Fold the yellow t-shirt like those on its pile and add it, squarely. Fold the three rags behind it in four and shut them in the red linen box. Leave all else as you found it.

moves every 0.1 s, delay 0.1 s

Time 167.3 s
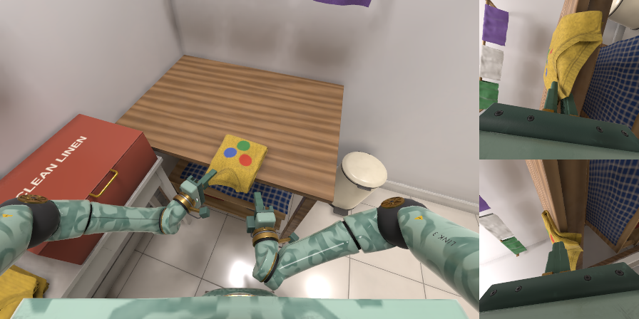C555 R513648321491520598493598479000e576596280 L479651344558511581496599489008e405589280 E500554

R500500500
hold
hold
hold
R501503502501500499540
R501507504502501499540
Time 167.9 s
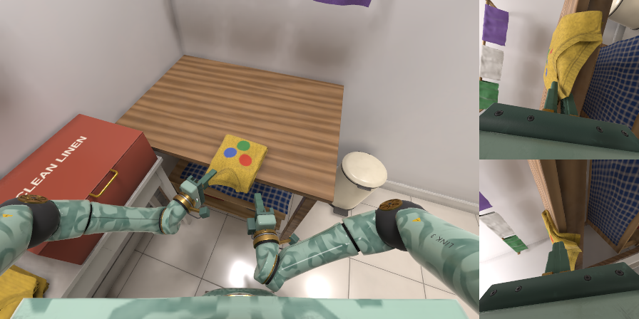C555 R513648321491520598493598480003e576596280 L479651344558511581496599489008e405589280 E500554

R500509504503501499540
R500508504503501499540
R500507504502500499540
R499506504502501499537
R499504503502501499500
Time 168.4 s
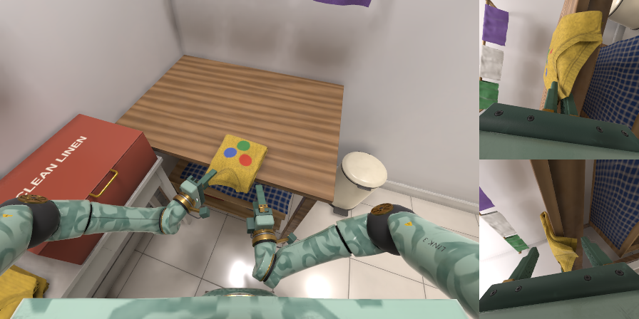C555 R513653323493515599495599484110e572598279 L479651344558511581496599489008e404589280 E500554

R498504503502502499500
R497503504501502499500
R496503504501503499500
R496503504501503499500
R494503504500503500500
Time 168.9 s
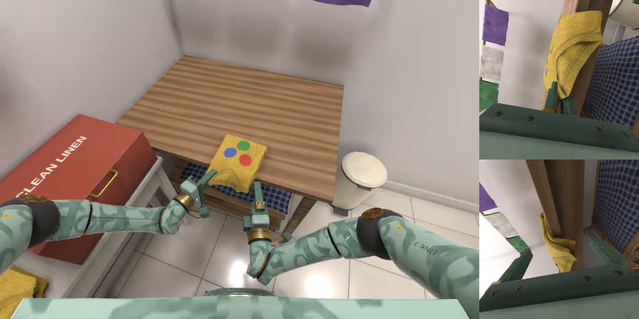C555 R512655326497512599496599487110e567600277 L479651344558511581496599489008e405589280 E500554

R493501505500503500500
R492501505501503499500
R491501505501503499500
R491501504500503499500
R495500502500502500500
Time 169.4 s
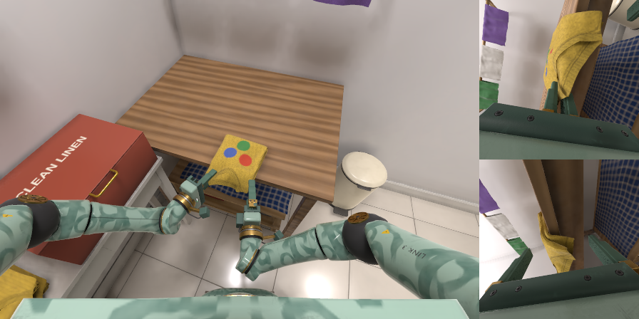C555 R508656328503512599496599489110e560602276 L479651344558511581496599489008e405589280 E500554

hold
hold
R499499506500501500500
R497499513500503499500
R497499515500504499500
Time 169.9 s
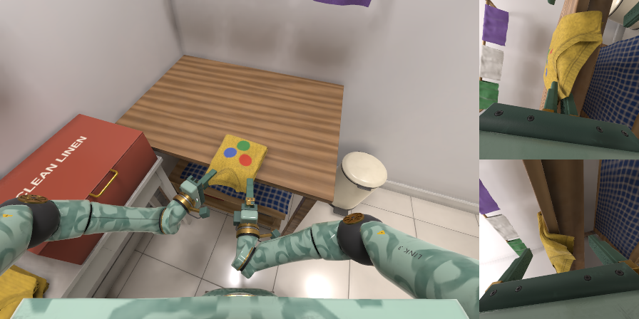C555 R507656331506511599496599489110e558602276 L479651344558511581496599489008e405589280 E500554

R499500514500504500500
R502500514500504500500
R503499513499503500500
R504499513
R505499513
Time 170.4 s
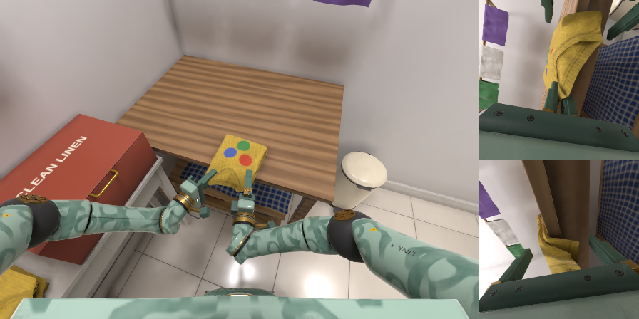C555 R507655338511512599496599488110e554600277 L479651344558511581496599489008e405589280 E500554

R505498514
R504497513
R503498508
hold
hold
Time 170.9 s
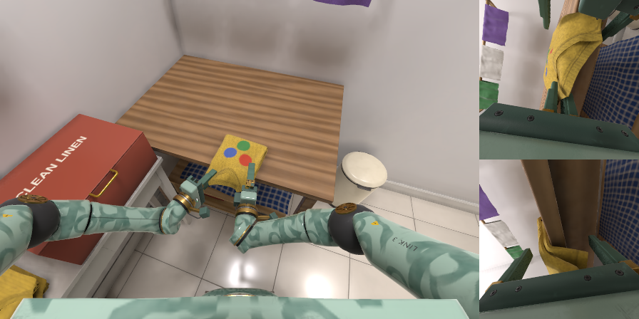C555 R509655343511512599496599488110e554599280 L479651344558511581496599489008e405589280 E500554

hold
R500495500
R500490499
R500489499e504495506
R499491498e503496505
R498492495
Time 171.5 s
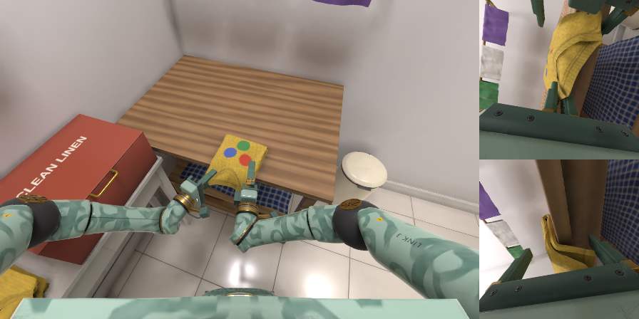C555 R509652343511512599496599488110e556598281 L479651344558511581496599489008e405589280 E500554

R498493493
R497493492
R497493491
R497493492
R498493493
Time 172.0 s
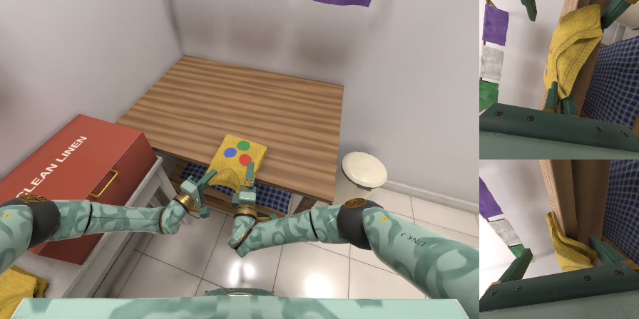C555 R507647339511512599496599488110e559598281 L479651344558511581496599489008e405589280 E500554

R498492493
R498491493
R498491495
R498490496
R499490497
